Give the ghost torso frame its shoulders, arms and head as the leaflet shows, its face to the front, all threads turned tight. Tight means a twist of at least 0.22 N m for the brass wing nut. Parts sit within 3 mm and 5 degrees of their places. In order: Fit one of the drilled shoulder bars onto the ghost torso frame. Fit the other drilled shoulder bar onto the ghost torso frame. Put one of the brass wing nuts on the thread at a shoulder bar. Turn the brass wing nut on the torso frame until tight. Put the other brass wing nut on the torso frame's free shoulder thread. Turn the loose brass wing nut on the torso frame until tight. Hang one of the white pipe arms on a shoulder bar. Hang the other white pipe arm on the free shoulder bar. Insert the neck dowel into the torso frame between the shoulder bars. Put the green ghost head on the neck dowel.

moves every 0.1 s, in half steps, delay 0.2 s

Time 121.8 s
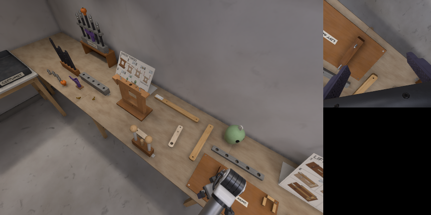C553 R563692273500600500404500472110e515675209

hold
R500498500
R500490500e500490500
R500478500e500478500
R500468500e498466500
R500460500e500458500
R500450500e502454500
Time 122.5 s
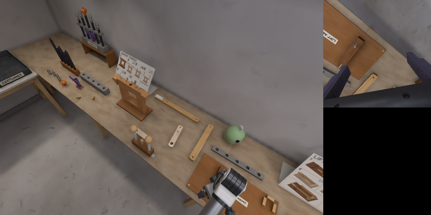C553 R563688273500600500404500472110e515672209

R500444500e504452501
R500446500e504452501
R500454500e502454500
R500458500e500456500
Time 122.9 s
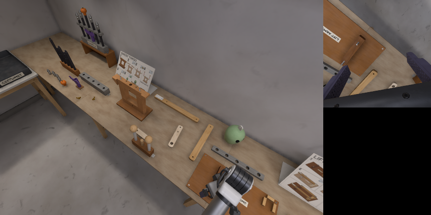C553 R562677273500600500404500471110e515662209

R500460500e498458500
R500458500e500458500
R500458500e500458500
R500456500e500456500
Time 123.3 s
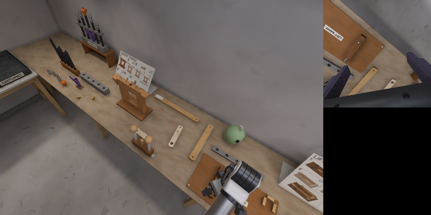C553 R562670273500600500404500472110e515653209

R500458500e498456500
R500456500e500456500
R500458500e500458500
R500458500e500458500
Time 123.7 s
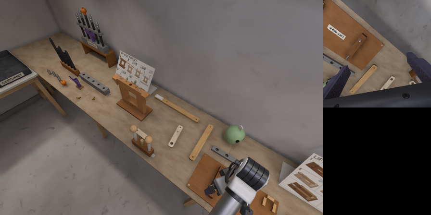C553 R562660273500600500404500472110e515644209

R500458500e500458500
R500456500e500458500
R500458500e500458500
R500458500e500458500
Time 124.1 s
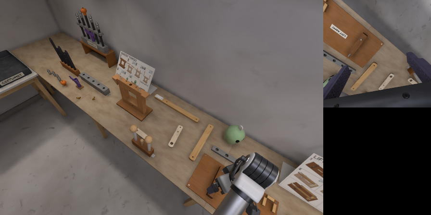C553 R562651273500600500404500472110e515635209

R500460500e500458500
R500458500e500458500
R500460500e500458500
R500462500e498460500
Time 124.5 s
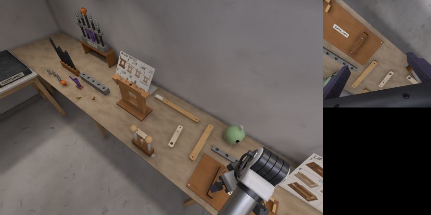C553 R562643273500600500404500472110e515627209

R500470500e494464499
R500480500e494474499
hold
hold
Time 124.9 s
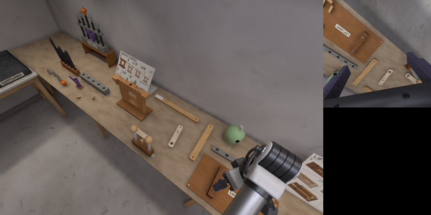C553 R563636273500600500404500472110e515619209

hold
hold
hold
R500498500 B502502496
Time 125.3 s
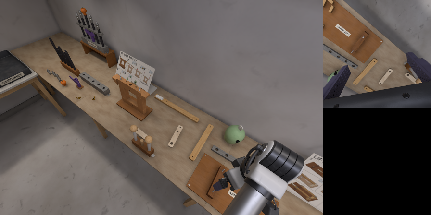C553 R562636273500600500404500472110e515619209

B505506490
B509512481
B513517472
B517522464
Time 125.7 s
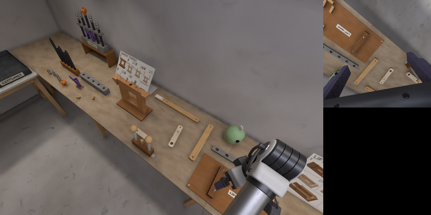C553 R565636275500600500403500475110e515619212

B520526457
B524530450
B527533443
B530536438
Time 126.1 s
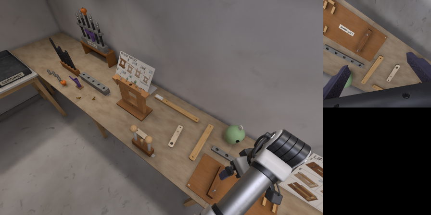C553 R572635281500600500401500486110e516619226

B532538434
B534540430
B536542427
B537543425
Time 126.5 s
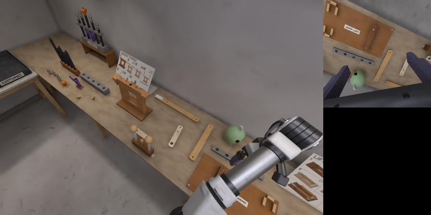C553 R589635292500600500400500507110e521619247

B537544425
B537543425
B536543426
B535541428
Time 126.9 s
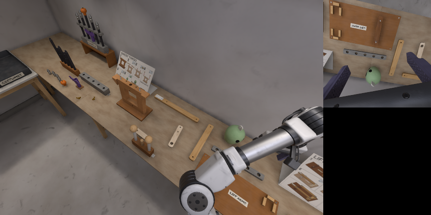C553 R604636299500600500403500525110e531619269

B533539432
B531537436
B528534441
B525531447
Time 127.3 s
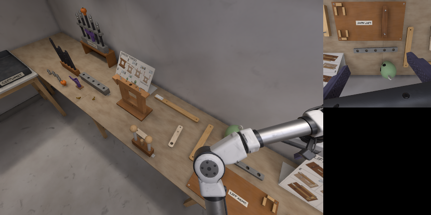C553 R624636302500600500411500546110e544619287

B522527454
B518523461
B515519469
B511514477
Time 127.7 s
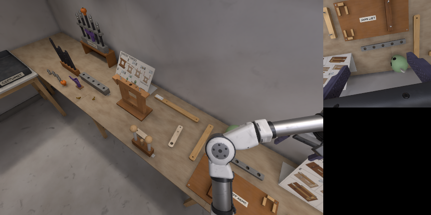C553 R636636302500600500418500557110e556619298

B507509485
hold
hold
hold
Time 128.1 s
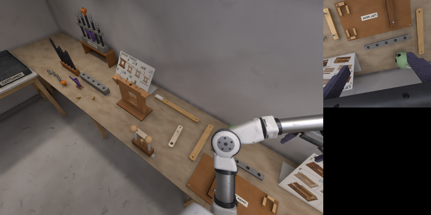C553 R640636302500600500420500560110e560619302

hold
hold
R488514510500490500460
R475528524500476500460
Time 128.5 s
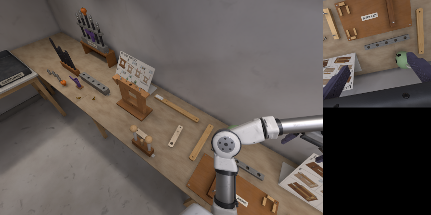C553 R639636302500600500419500559110e560619302

R453552544500454500460
R438572560500438500500
R426584568500430500460
R424586569500426500470e410524491
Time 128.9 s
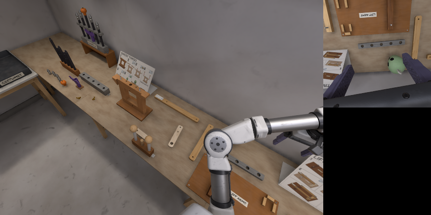C553 R631645310500600500406500534080e549623303

R424586571500426500500e415522486
R424586571500426500500
R426586572500426500500
R426586572500426500500
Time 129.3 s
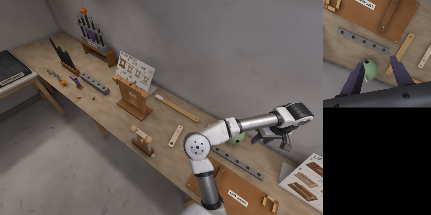C553 R615663324500600500402500483050e532628301

R424586571500426500500
R424586571500426500500
R424586571502426500500
R426586572502426500500
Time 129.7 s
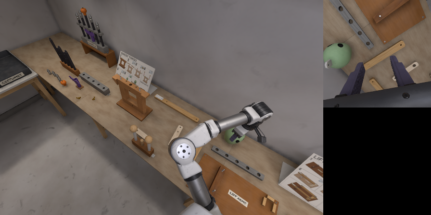C553 R600681339500600499424499435050e520634299

R426586572502426500500
R424586571500426498500
R424586571500426498500
R424586571500426500500
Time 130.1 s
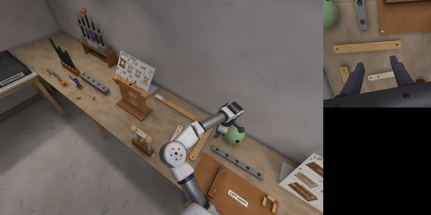C553 R582701355500600499474500404050e514641298

R426586572502426500500
R426586570502426500500
R426586572500426500500
R426586572500426500500
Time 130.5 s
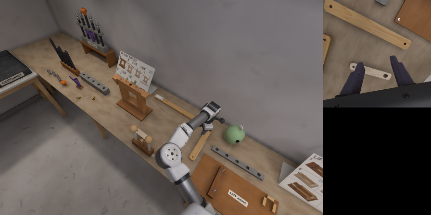C553 R567719369500600500526500403050e511649299

R426586572500426500500
R426586570502428500500
R433578565502434500500
R443566556502444500500
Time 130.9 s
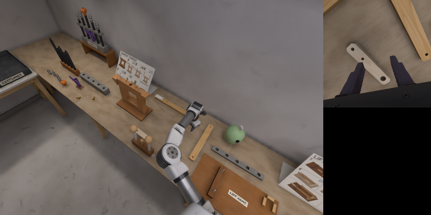C553 R553735382500600499566499425050e514660303

R460548541500460500500
R475530526500474500500
R490512512
R497502504502496500500
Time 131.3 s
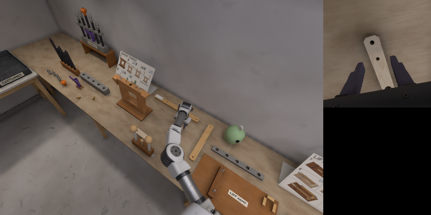C553 R543746391500600499587499450050e519668306

R502498500
hold
hold
hold
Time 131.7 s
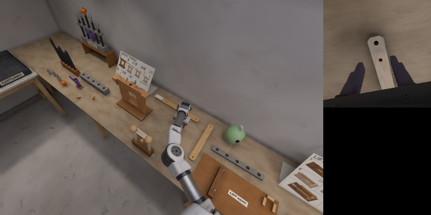C553 R543746391500600500587500451050e519668306

R499510494
R495524485
R490546476500498500500
R489558473500496500500
R492562478
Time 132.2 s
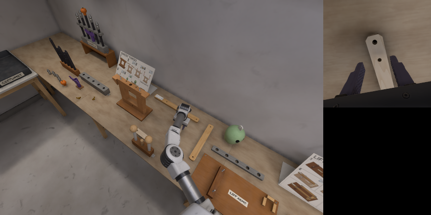C553 R542752388500600500587500451050e516670305

R496554487
R499540496
R500530498
hold
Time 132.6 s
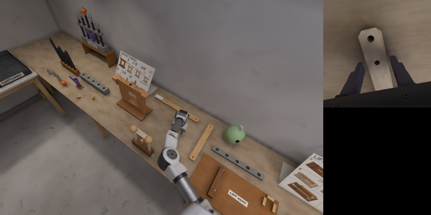C553 R541761385500600500588500452050e515675304

R500506500
hold
R498500500500498500460
R500500500500498500460
R500500500500500500460
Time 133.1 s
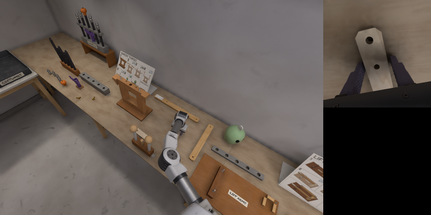C553 R541764385500600500588500452050e515676304

R500500500500500500460
R500500500500500500490
R500500500500500500490
R500500500500500500490
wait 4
R500480500
R500456500
R500424502500504500500
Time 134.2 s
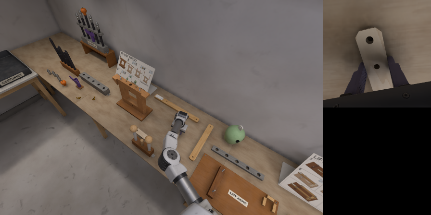C553 R541763385500600500588500453039e515675304

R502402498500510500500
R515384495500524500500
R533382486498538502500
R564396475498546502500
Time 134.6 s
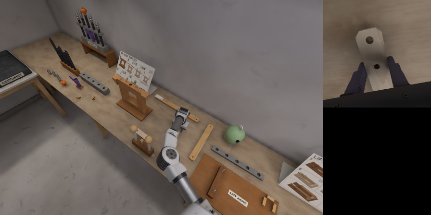C553 R542747385500600501586500448039e512665302

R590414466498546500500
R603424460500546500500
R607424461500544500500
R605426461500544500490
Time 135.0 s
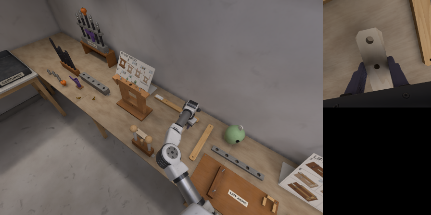C553 R558725379500600500562500422031e514653302

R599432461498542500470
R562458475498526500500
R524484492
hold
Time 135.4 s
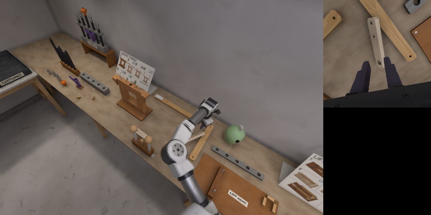C553 R577712372499600500539500408005e519646303

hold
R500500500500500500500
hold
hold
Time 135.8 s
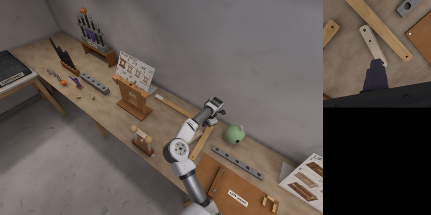C553 R577712372499600500539500408000e520646303

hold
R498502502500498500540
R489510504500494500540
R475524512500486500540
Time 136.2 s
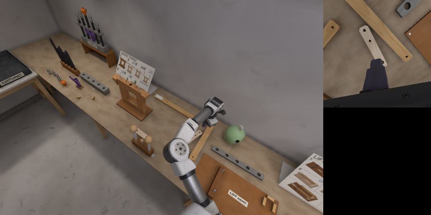C553 R577712372499600500540500408000e520646303

R455546522500474500540
R435564533500464500540
R424576537500458500538
R419578540500456500500
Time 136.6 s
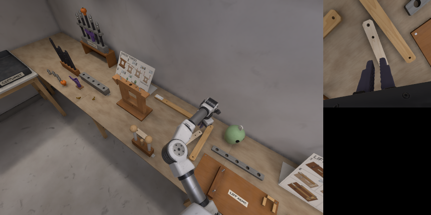C553 R567722377499600499557500418034e517651303

R419580540502454500500
R420578538502454500500
R431568534500460500500
R442556528500468500500
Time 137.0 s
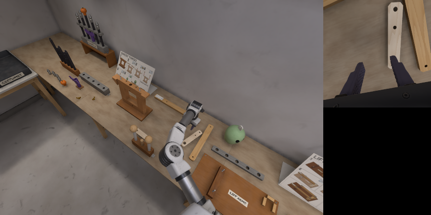C553 R552736384500600500578500437050e515660304

R459540521502478500500
R473526511502486500500
R489510506
hold
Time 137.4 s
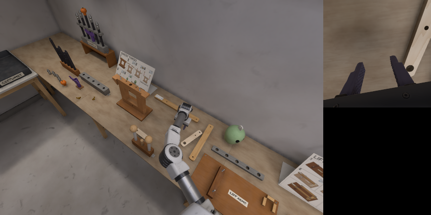C553 R543745388500600500588500452050e516666305

hold
hold
R502478500
R502456500
R502448500
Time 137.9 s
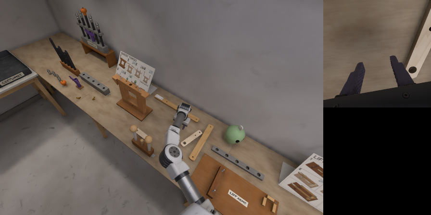C553 R543744388500600500588500452050e516666305

R500458500
R500476500
R500490500
hold
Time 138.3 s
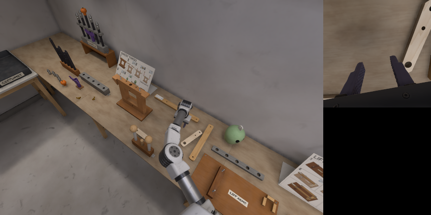C553 R543736389500600500588500452050e516661304

hold
R500478500
R500456500
R500448500
R498458500
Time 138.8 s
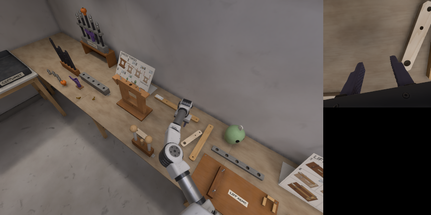C553 R543731389500600500588500452050e516659304

R500476500
hold
hold
hold
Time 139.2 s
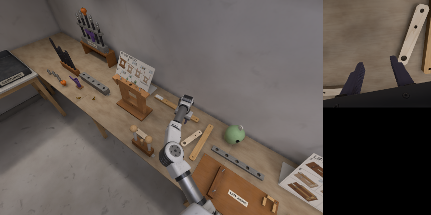C553 R543726389500600500588500452050e516656303

R500478500
R498458500
R498448500500498500500
R498458500
R500474500
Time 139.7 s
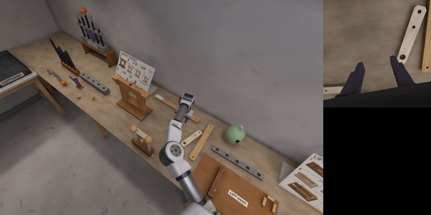C553 R543720389500600500588500452050e516653303

hold
hold
hold
R500478500
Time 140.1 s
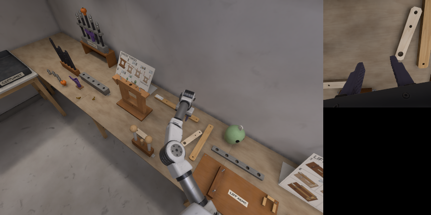C553 R543716389500600500588500453050e516652303

R500458500
R500448500
R500458500
R500476500
hold
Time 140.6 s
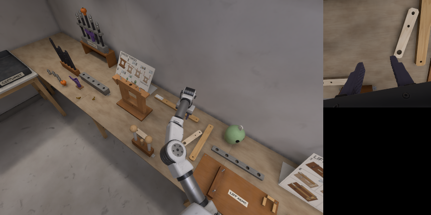C553 R543707389500600500588500453050e517648302

hold
R500500500
R502502500500502498500
R509512498500506498500
R520528493500510500500
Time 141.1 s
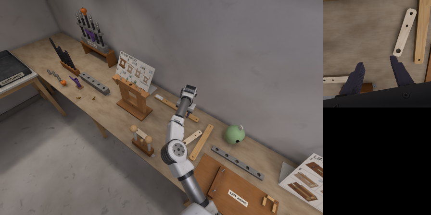C553 R543706389501600500588500452050e517647302

R539552485500518502500
R557574480500526500500
R565590478500530500500
R570594476500530500500
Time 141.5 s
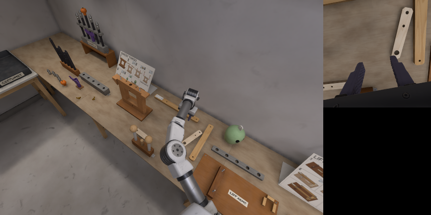C553 R552718385500600500580500440050e516651303

R572594475500532500500
R570590476500532498500
R561582479500528498500
R550568483500522500500
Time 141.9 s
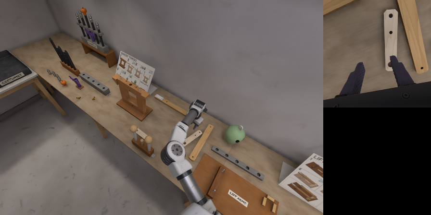C553 R564735381500600500567500426050e518659305

R535546488500516500500
R522528492500510500500
R509512496
R502504498500502500500
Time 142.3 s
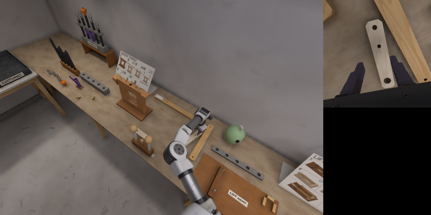C553 R572745378500600500557500418050e521664307

R500500500
hold
R500502500
R494512497
R491526492500498500500
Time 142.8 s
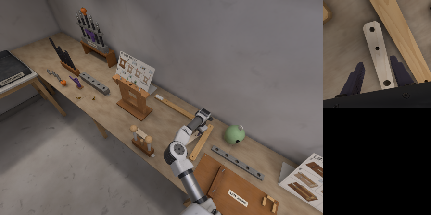C553 R573746378500600500556500417050e521665308

R486544485500496500500
R483556483500496500500
R486560485
R493556493500498500500
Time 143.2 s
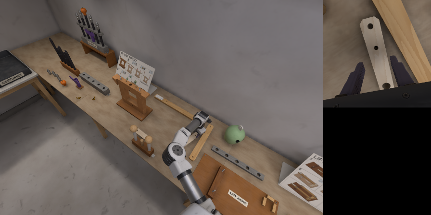C553 R570756375500600499558499419050e519668306

R498542498
R500528498
R500512500
R500504500
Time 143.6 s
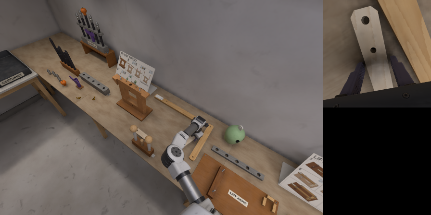C553 R569763374500600499559499419050e519673306

hold
R500500500500500500460
R500500500500500500460
R500500500500500500460
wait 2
R500500500500500500460
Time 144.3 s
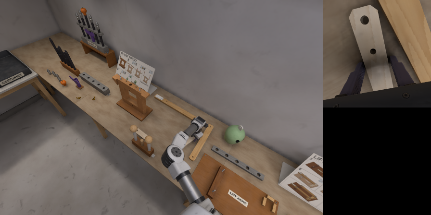C553 R569763374500600499559500419040e519673307

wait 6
R500480500
R502456500500502500500
R508424501500506500500
R522404502500512500500
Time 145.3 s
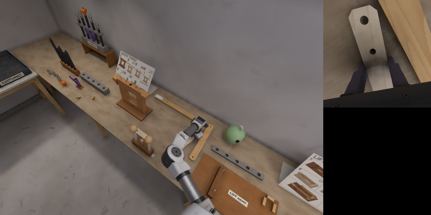C553 R569760374500600500558500419039e519671306

R546390503500524500500
R569390503500536500500
R580392505500544500500
R582392507500546500500
